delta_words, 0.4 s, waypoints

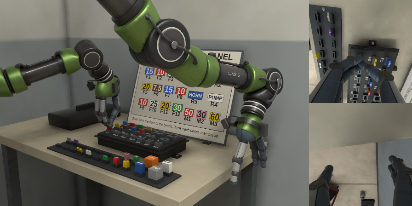R 239 372 844, 0 100 0, 66 0 75, 126, tips 0 -75 146, 12 74 147, -12 74 147. L -152 302 1080, 0 100 1, 63 -1 77, 0, tips 0 3 144, 12 -4 145, -12 -3 146. Base. Camera 376, 0 22 98, 100 1 0

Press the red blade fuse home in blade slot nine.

R right 0 tipaway 0 L up 10 tipaway 0 open 1t500492495i500505497m500506497 B500500500
